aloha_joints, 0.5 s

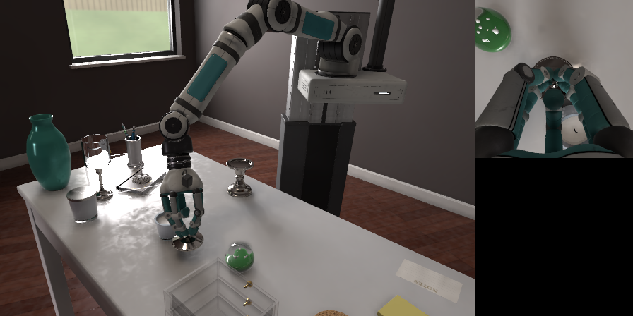R joints 51 69 68 42 41 42, 578 -469 73, 45 15 -88, -50 -78 -38, 17, tips 0 -14 147, 11 -4 147, 8 12 151, 12 -17 94, -13 -5 151. Torso joints 766. Camera 1252 -366 564, -91 2 -41, 1 100 3
[0.894, 1.198, 1.193, 0.742, 0.709, 0.737, 0.11, 0.000, -0.014, 0.147, 0.011, -0.004, 0.147, 0.008, 0.012, 0.151, 0.012, -0.017, 0.094, -0.013, -0.005, 0.151, 0.766]

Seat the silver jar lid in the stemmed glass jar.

[0.895, 1.179, 1.203, 0.734, 0.717, 0.747, 0.01, 0.000, -0.014, 0.146, 0.008, -0.003, 0.146, 0.001, 0.005, 0.147, 0.012, -0.017, 0.093, -0.004, 0.000, 0.146, 0.766]
